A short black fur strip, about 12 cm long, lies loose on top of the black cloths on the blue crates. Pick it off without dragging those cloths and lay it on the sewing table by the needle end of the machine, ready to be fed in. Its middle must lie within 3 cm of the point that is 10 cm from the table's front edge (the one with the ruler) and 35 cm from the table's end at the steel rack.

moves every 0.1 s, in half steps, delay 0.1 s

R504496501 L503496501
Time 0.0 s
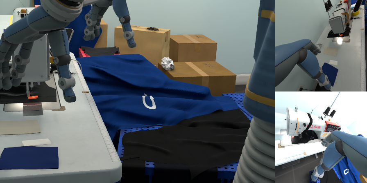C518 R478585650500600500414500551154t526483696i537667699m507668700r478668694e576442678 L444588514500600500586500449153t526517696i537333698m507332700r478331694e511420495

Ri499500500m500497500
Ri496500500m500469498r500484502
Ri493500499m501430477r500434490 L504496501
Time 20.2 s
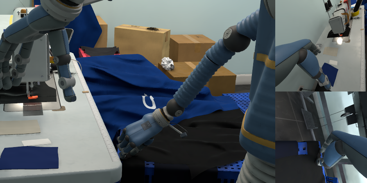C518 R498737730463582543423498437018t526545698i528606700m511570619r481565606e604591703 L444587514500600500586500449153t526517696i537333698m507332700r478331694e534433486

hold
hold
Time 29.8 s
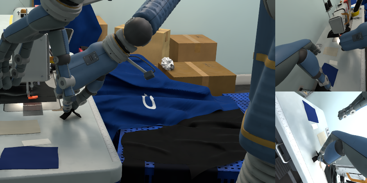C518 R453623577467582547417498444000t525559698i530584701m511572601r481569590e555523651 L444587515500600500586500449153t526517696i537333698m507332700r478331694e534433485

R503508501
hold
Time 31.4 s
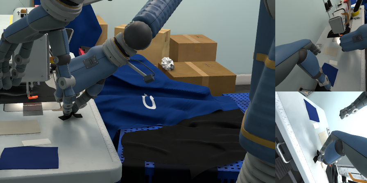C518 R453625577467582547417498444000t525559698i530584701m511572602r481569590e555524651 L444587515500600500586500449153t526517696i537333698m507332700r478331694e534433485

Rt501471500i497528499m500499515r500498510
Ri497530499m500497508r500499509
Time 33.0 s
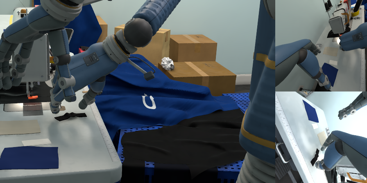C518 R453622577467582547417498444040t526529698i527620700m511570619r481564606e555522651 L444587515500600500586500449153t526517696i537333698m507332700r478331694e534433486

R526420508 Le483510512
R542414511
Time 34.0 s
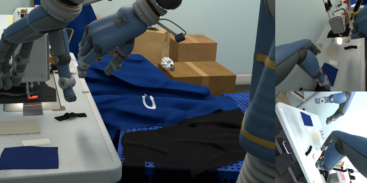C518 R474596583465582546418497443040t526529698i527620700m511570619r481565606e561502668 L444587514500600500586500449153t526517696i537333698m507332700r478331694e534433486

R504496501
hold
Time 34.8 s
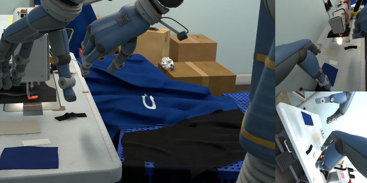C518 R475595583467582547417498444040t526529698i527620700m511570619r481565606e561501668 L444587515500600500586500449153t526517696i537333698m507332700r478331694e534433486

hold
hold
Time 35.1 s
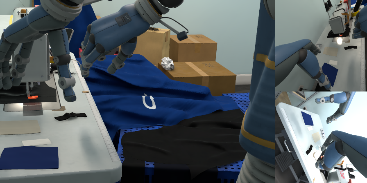C518 R475595583467582547417498444040t526529698i527620700m511570619r481565606e561501668 L444587515500600500586500449153t526517696i537333698m507332700r478331694e534433486

done
